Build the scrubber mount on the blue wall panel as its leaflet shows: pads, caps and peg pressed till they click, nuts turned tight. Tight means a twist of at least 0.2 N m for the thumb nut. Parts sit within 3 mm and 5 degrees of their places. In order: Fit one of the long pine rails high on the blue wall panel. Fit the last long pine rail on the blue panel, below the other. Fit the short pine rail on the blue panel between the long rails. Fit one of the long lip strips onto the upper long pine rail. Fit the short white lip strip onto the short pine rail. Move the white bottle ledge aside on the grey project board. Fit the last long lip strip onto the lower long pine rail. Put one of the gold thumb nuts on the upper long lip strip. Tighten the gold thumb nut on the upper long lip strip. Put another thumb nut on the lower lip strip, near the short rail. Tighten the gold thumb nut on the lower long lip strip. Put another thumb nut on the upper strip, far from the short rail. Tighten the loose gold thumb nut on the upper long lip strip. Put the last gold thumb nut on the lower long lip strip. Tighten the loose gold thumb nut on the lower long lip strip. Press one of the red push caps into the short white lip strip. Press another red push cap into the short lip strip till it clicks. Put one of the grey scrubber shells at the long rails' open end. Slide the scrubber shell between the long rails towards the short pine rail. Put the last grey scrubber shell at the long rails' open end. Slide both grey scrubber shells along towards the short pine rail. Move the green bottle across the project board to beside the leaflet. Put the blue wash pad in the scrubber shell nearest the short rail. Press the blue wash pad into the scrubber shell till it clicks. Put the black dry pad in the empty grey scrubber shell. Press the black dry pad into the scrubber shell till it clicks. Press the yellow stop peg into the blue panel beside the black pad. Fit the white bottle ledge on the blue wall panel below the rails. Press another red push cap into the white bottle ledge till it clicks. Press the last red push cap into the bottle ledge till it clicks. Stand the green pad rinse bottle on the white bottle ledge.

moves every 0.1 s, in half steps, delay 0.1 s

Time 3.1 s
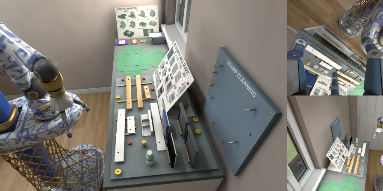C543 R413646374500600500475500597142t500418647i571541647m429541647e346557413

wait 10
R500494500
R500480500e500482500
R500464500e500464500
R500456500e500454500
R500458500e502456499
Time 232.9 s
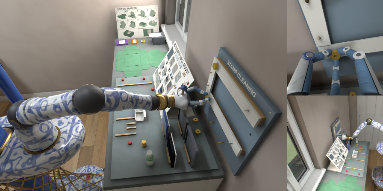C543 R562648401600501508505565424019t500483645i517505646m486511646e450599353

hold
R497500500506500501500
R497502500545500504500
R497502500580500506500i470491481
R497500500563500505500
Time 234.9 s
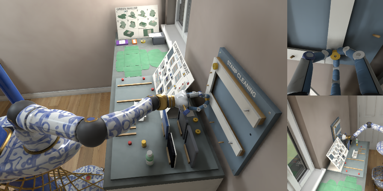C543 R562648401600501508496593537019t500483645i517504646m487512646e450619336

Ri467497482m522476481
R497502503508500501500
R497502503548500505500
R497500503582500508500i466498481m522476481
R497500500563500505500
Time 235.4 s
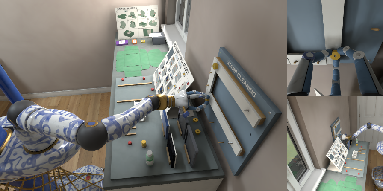C543 R562648401600502508494577563019t500483645i517504646m487513646e450626334

R497500503527500501500i466499481m521474481
R497500503
Rt501521489i471491482m518473482
Rt501516492i479490487m517481486
R497500500500498500500t500506498i492496497m505493497
R497500500492498499500t500499500i500501500m500501500
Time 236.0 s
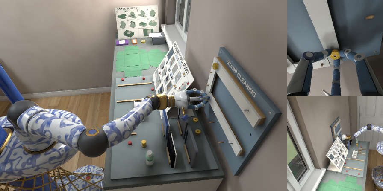C543 R562648401600501508494570571019t500482645i513512646m488512645e450629334

R497500500461500496500t500499500i501501500m499501500
R498500501427500493500t500498499i501501499m499500499
R500500500408500493500t500498499i502501499m498501499
R500498500404500494500t500497500i503502500m497501500
R500498500403500492500t500498500
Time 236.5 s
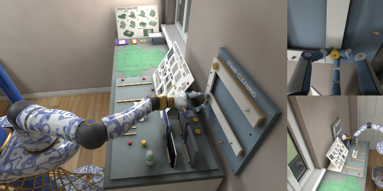C543 R561649401600501508497597524026t500478645i515514645m486514645e450615338

R500498500403500492500t500499500
R500500500401502493500t500501500i503500500m497500500
R500498500400502492500t500500501i504499501m496499501
R501498502401502493500t500499501i504498501m496499501
R500500500401502493500m497499501
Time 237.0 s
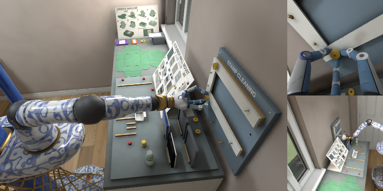C543 R561648401600500508505578437031t500477646i519514646m482514646e450600351

R498500501401500493500i502499500m498499500
R500498500408500493500t500499500m498499500
R500498500442500496500
hold
hold
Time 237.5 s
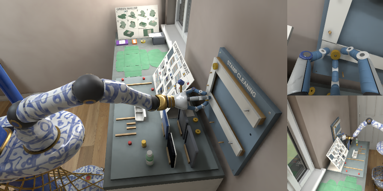C543 R561648401600500509508519402034t500475646i521513647m479512646e449594360

R500500500500502500500
hold
hold
R500500500504500502500t500502500i498498500m502499500
R500500500507500502500t500504500i496497500m504498500
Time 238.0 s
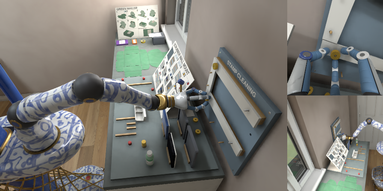C543 R561648401600501508507517402034t500475646i522513647m479512646e449593361

R499500498508500501500t500504500
R500500500513500500500t500504500i496497500m504498500
R500498500534500503500t500504500i496497500m504497500
R500498500559500506500t500504500i499500500m504497500
R500500500578500506500t500501500i498500499m501500500
